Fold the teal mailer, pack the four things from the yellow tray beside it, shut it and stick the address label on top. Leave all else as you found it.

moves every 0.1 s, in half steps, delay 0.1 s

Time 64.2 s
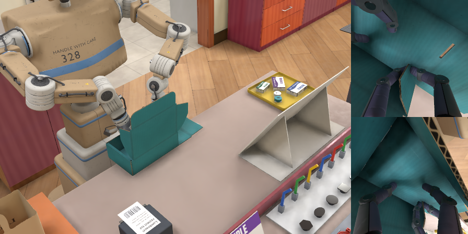C536 R454755546535594499502500600056t500464646i500536646e384672525 L476756556505595468525530592000t500509640i500492645e494678626

R496522501 L500416518499526494500t500532505i500471501e525432509
Ri500500502 L500414527502546490500t500549503i500463502e530408515
R496522501t500501501 L501432533503566486500t500534502e528422522
L502454537503576484500t500511500e525452528
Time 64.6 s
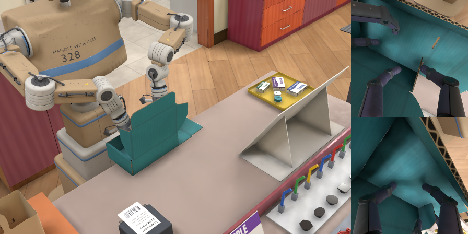C536 R454755546535594499502500600056t500463646i500536645e384672525 L476742560502594467548528583071t500550646i500462647e499664630

L502466537501578484500t500494500i500494499e525468536
L501480541499578484500t500492500e525478538
Ri500500503 L501484541496578483500
Rt500501501 L501488541496578483500
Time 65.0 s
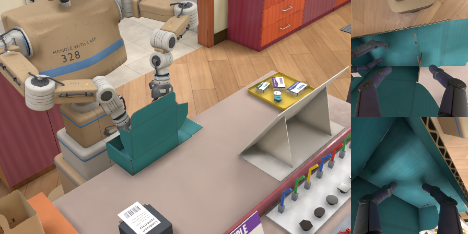C536 R454755546535594499502500600056t500464646i500536646e384672525 L476736567496594467583521551081t500550646i500452647e503660635

L501490543496578483500
L501494545496578483500
L501498545494578482500
Rt500502500 L500500549492578482500
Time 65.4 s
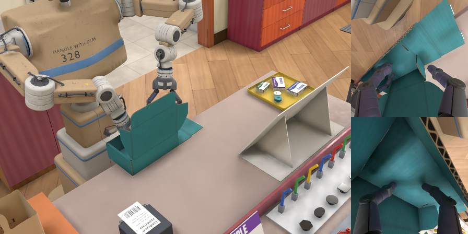C536 R454755546535594500502500600055t500463646i500535646e383672524 L477734576489594468599509492080t500548645i500452646e509657646

L499502551490578481500
L499506545490578481500
L497514532492572482500
Rt500503501 L499552514494546489500
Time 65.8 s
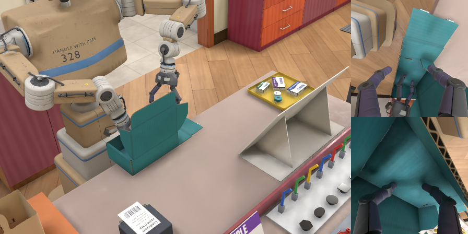C536 R454755546535594500502500600055t500463646i500535646e383672524 L477735585484593468584496446080t500548645i500452646e511657653

L507586497
L523566470
L536524448
L525498430
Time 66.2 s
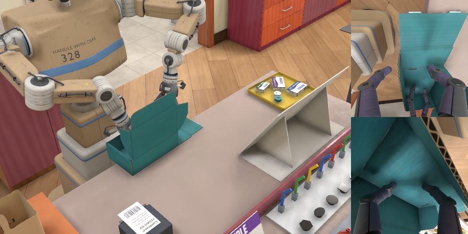C536 R454755546535594500502500600055t500464646i500535647e383672524 L478748585482594469571491431079t500548645i500452646e511665653

Rt500503500 L503498427
Ri500501502 L479498428
L460500438i500503501
L450500446
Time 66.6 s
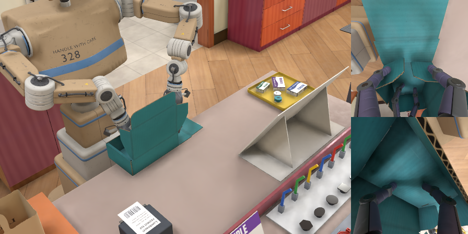C536 R454755546535594500502500600055t500464646i500536646e383672524 L481748571482594469571491431081t500548645i500451646e506665641

L449498452498500500500
L453498461t500501501
L465498472t500502501
L479498483i500498500
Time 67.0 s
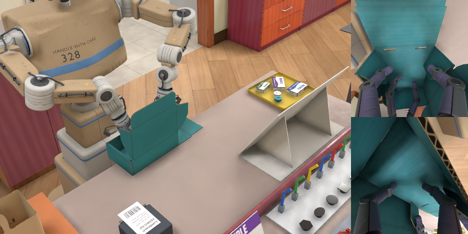C536 R454755546535594500502500600055t500464646i500536647e383672524 L471748561482593469571491430076t500547646i500454647e500666631

L490490492i500498499
L514458513495498497500
L535424538489496496500t500501500i500498499e543456556
Ri500500502 L550430572482498496500e563464599
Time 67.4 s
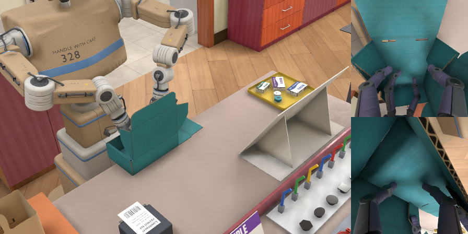C536 R454755546535594500502499600055t500464646i500536647e383672524 L471743560484593467572488431078t500548646i500453647e502662634

L550458599480502500500i500498500e566490639
L551484617478510506500i500499500e559514666
L547500623479516510500t500499499e539526680
L544516620476516509500e516532681
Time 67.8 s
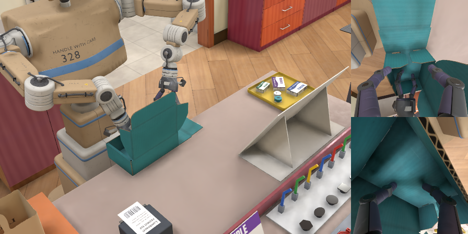C536 R454755546535594500502500600055t500464646i500536647e383672524 L480735576484588455571479432081t500549646i500452646e512661656

L537530612474512507500
L534550610472508504500
L530566607472508504500
L527584602472508504500
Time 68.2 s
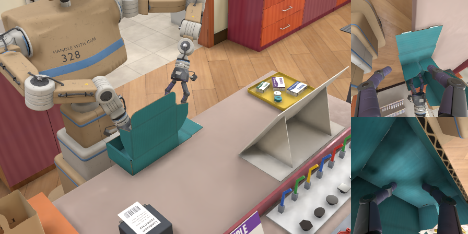C536 R454755546535594500502500600055t500464646i500535647e383672524 L489742602474576441565468431080t500548646i500452646e510669698

L525590595472508504500
L516560561481504502500
L505524526
Rt500504500
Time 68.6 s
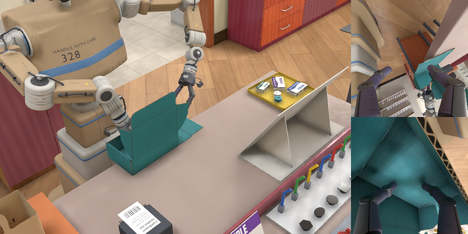C536 R454755546535594500502500600055t500463646i500535647e383672524 L493756618470566431563460434080t500548645i500452646e505673708

hold
hold
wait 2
L500496498
hold
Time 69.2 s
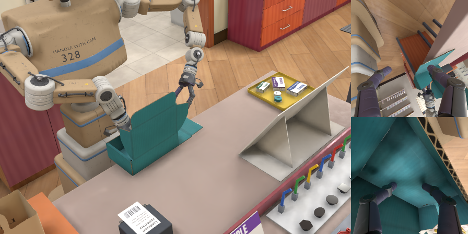C536 R454755546535594500502500600055t500464646i500536647e383672524 L493757617470566431564460434080t500548645i500452646e505673708

L498498498
hold
hold
L501526488t500489500i500512500
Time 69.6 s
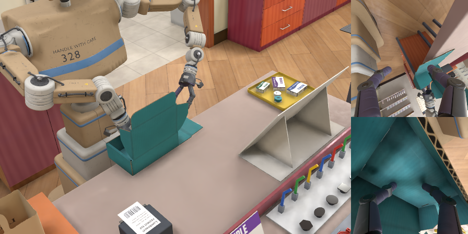C536 R454755546535594500502500600055t500464646i500536647e383672524 L493757617470566431564460434080t500548645i500452646e505673707

L501552478
L491560467t500490500i500512500
Ri500501502 L481546463500500498500t500497500i500505500
L470520459t500487498i500520496
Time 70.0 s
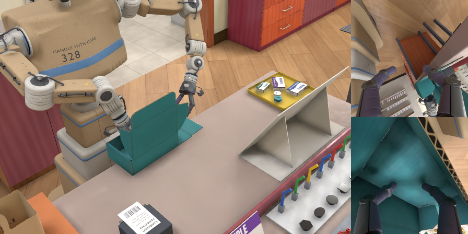C536 R454755546535594500502500600055t500464646i500536647e383672524 L492766612470566431563460434057t500537646i500463646e507678701

L468492458t500498500i500502500
L473460466503498495500t500487498i500519496e509484488
L484434472506494491500t500503502i500495502
L488420469513492486500
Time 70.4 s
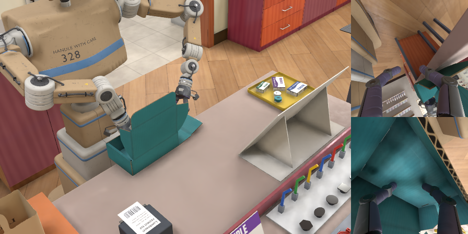C536 R454755546535594500502500600055t500464646i500536647e383672524 L487761604473568432563459434032t500527645i500478645e509678696

L484418460518490481500t500507502
L477422456523488478500t500505501
L465426456526484475500t500503500i500498500
L452438459527482469500e520452341
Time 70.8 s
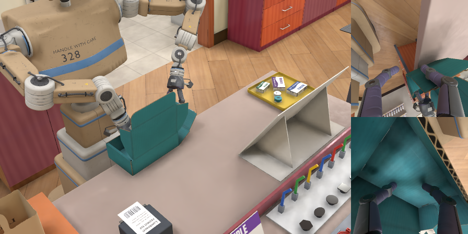C536 R454755546535594500502500600055t500464646i500536647e383672524 L484748597486578439563460434048t500534647i500469647e512673690

Rt500504500 L441448461528482465500
L442460455522480462500
L446468447519480459500t500499499e397410235
L449478444513480460500t500498499e349408267
